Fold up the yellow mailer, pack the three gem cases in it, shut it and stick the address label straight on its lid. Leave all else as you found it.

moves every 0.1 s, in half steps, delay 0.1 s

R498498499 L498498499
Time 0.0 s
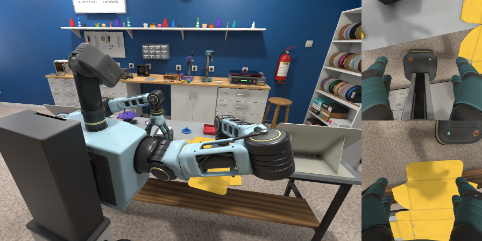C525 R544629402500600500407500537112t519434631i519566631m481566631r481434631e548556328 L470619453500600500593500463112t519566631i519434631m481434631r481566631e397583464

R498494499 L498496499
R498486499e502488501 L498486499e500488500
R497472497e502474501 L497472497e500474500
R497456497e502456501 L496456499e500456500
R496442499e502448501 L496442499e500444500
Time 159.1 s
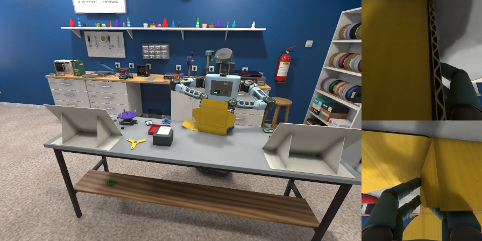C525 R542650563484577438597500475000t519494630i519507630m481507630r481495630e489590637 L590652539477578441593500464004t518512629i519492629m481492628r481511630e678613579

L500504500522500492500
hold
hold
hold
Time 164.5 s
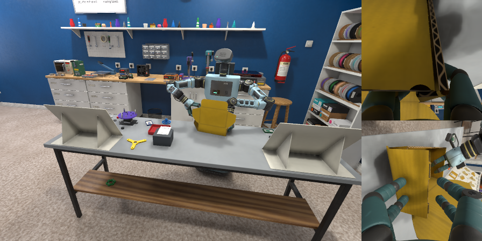C525 R540628563573562471558422477051t519466631i519533631m481534631r481466631e481597652 L590652539480583448593500464004t518512629i519492629m481492628r481512629e677612578

R567506474508500522500
R556514478510500526500e529474439
R548524482511500527500 Le498496499
R544532484511500527500
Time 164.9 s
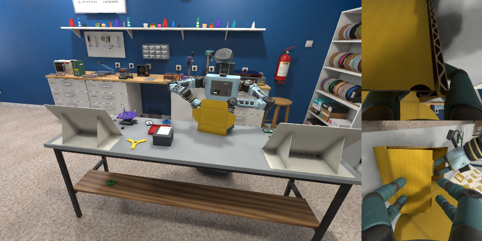C525 R550629560564573475567431473051t519466631i519533631m481534631r481463631e485593643 L590652539480583448593500464004t518512629i519492629m481492628r481512629e677612578

R540540486510500523500r500502500
R529542490509500520500
R517532495
R506516499t500504500i500496500m500495500r500504500
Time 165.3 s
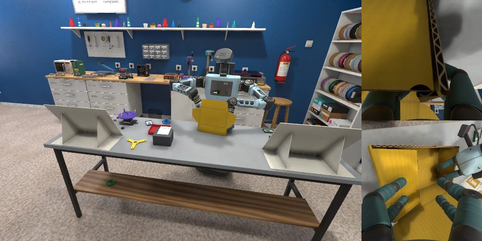C525 R555635557554582479576442470050t519467631i519533631m481534631r481467631e490591636 L590652539480583448593500464004t518512629i519492629m481492628r481512629e677611578

R491482505495500491500t500505500r500505500
R473450511490500477500i500495500
R450440521485500465500t500503500i500494500m500494500r500505500
R428450529484500462500t500512497i500481495m500481495r500518495
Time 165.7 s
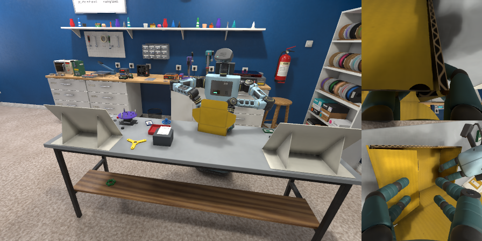C525 R554632558558579478573438471042t519472631i519530631m481530631r481472631e487592640 L590652539480583448593500464004t518512629i519492629m481492628r481512629e677611578

R409472537484500462500t500518495i500473491m500473491r500527491
R394488543486500466500t500497501i500503501m500503501r500496501 Li500520488m500513495
R386506547489500473500t500489503e470524586
R390516545492500481500t500484504m500517505e477512576
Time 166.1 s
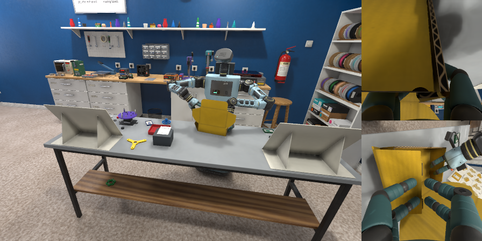C525 R540627564572563472559423476018t519481629i519515628m481515628r481486628e480597655 L590652539480583448593500464004t518512629i519492629m481492628r481512629e677611578

R424516531494500488500t500494501e487506548
R461510517t500500499
Rt500502499
hold
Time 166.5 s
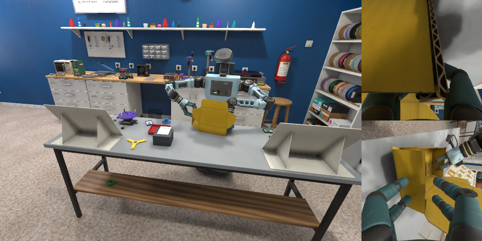C525 R528629568576557470553418479040t519471631i519528631m481528631r481472631e478598661 L590652539480583448593500464004t518512629i519492629m481492628r481512629e677611578

L502506501
L502500501500500500500
hold
hold
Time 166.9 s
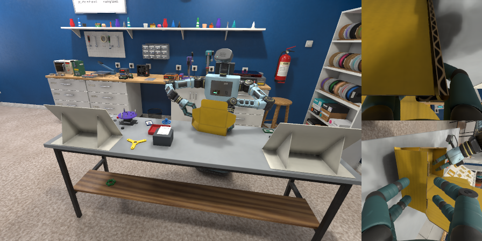C525 R528629568576557470553418479040t519472631i519528631m481528631r481472631e478598661 L590652539480583447593500464004t518512629i519492629m481492629r481512629e677611578

hold
hold
R499498504 L502506501504500498500t500486493i500523484m500518491r500480491
R492502507498500499500 L503510503507502498500t500483490i500527480m500522487r500475487
R469520513497500497500 Lt500482490i500528479m500523486
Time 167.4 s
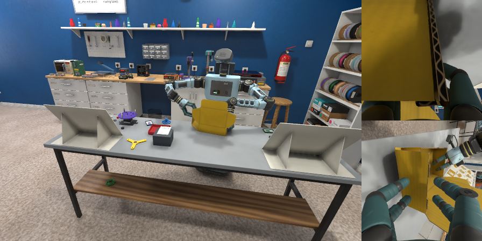C525 R527629569576557470553418479040t519472631i519528631m481528631r481472631e478598662 L590652539480583448593500464003t518512629i519492628m481492628r481512629e677611578

R449546516497500495500 Lr500474487
R456578501 Lm500522487
R481594482
R516576467
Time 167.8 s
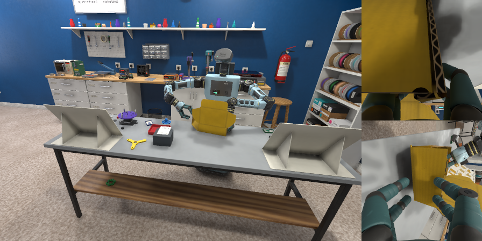C525 R521639569578554469551416480040t519472631i519528631m481528631r481472631e478602662 L590652539480583448593500463003t518512628i519493628m481493628r481512629e677611578

R541544461
R554516461e514508457
R558502462e514504457
R556490468e512498463
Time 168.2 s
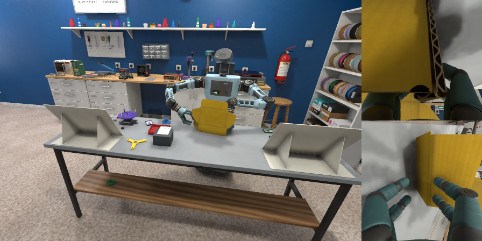C525 R528645563578554469551416480040t519472631i519528631m481528631r481472631e481604655 L590652539480583448593500463003t518512628i519493628m481493628r481512629e677611578

R555482473e510496472
R553478479501502506500e508488471
R552480480503502513500
R547486484506506525500
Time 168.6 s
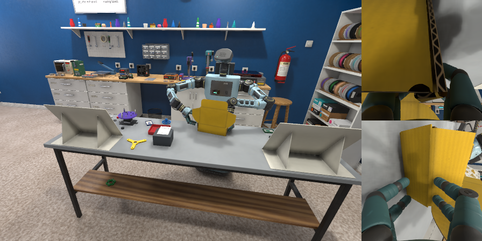C525 R536642559577557469553418480040t519472631i519528631m481528631r481472631e482603651 L590652539480583448593500463003t518512628i519493628m481493628r481512629e677611578

R543494485504512539500
R536500493502520558500
R531502497496528572500
R524502502488532582500
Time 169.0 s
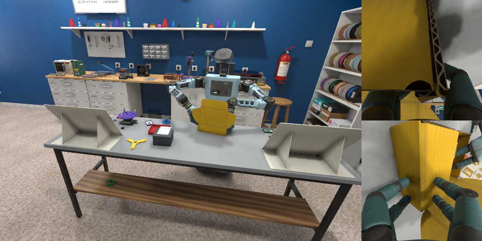C525 R542642557555576465571435472040t519472631i519528631m481528631r481472631e483595647 L590652539480583448593500463003t518512628i519493628m481493628r481512629e677611578

R522502502480532586500
R520500503470528589500i500499500
R519500505465524588500
R516502505465518579500e548464434
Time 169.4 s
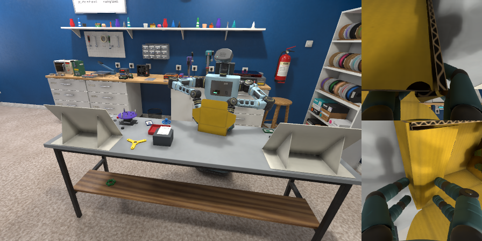C525 R544643557508585448589470466040t519472631i519528631m481528631r481472631e487586640 L590652539479583448593500463003t518512628i519493628m481493628r481512629e677611578

R515502504467514566500e547476438
R510502503476508545500e536486455
hold
hold
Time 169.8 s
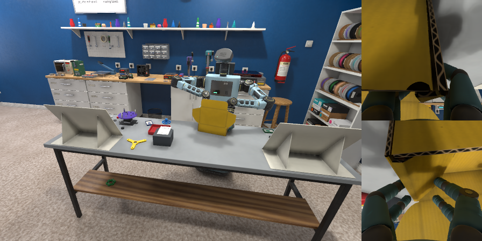C525 R545643557481574436593492464040t519472631i519528631m481528631r481472631e493582632 L590652539479583448593500463003t518512628i519493628m481493628r481512629e677611578

Rt500500501
hold
hold
R499516502505500507500t500503499i500495499m500495499r500505499
R497530500508498512500t500506498i500491498m500491498r500509498
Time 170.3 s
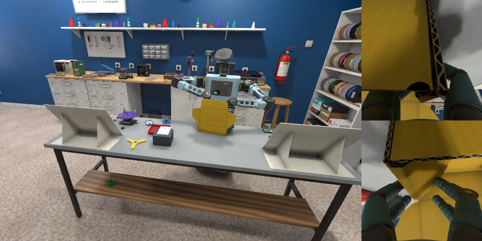C525 R545643557480574436593493463040t519471632i519528631m481528631r481472631e494582632 L590652539479583448593500463003t518512628i519493628m481493628r481512629e677611578

R496538502511498512500t500506498i500491498m500490498r500510498
R494538501512498504500t500506499i500492499
R493534502513500500500t500505499i500494499m500493498r500509498
R493530502513500497500t500506500i500492499m500493499r500510498
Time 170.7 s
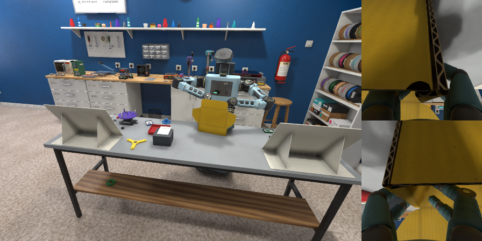C525 R544648557477577440593499464027t519477630i519521629m481519629r481478630e495584630 L590652539479583448593500463003t518512628i519493628m481493628r481512629e677611578

R490524502511500496500t500506499i500491498m500492498r500511497
R492518504508500496500t500506499i500490498m500493498r500511497
R490518502t500506499i500487497m500494498r500511497 Li500529478r500475488
R489518504i500485496m500493498r500512497
